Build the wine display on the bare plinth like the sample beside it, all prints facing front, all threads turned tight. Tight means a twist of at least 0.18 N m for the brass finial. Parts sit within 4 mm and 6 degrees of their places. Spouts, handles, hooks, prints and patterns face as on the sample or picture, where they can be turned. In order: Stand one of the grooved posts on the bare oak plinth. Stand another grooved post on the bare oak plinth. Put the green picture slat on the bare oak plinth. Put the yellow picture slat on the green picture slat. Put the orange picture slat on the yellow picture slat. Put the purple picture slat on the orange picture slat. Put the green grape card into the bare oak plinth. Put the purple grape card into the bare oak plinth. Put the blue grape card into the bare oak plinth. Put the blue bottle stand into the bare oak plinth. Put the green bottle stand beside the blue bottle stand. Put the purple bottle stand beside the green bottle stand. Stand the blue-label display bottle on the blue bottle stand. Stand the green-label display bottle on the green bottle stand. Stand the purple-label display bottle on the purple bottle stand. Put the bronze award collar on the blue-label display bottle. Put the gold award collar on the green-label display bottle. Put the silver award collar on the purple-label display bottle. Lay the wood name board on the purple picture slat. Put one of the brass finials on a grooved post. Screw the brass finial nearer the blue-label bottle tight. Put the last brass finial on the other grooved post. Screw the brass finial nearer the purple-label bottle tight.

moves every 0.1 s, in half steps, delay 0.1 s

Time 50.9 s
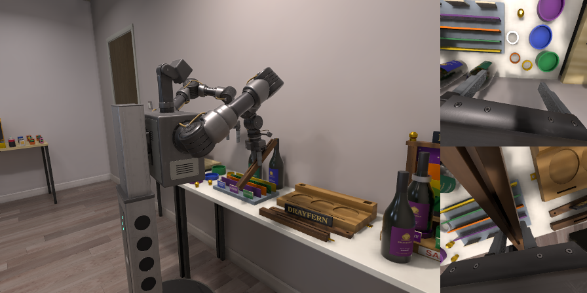C511 R548588581512599505562497422028e549489524 L518573663500600500451500587110e457490665

R538474500511466486500
R540476499511466488500
R540478499512464490500
R541480500512464490500
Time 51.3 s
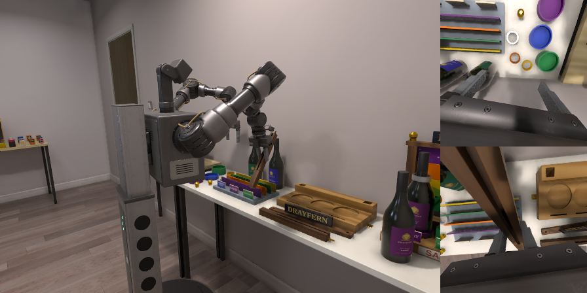C511 R555584581518597516578496437028e550485516 L518573663500600500451500587110e457490665

R541484500514464488500
R541484500515464490500
R541484500515464493500
R541484500515464493500
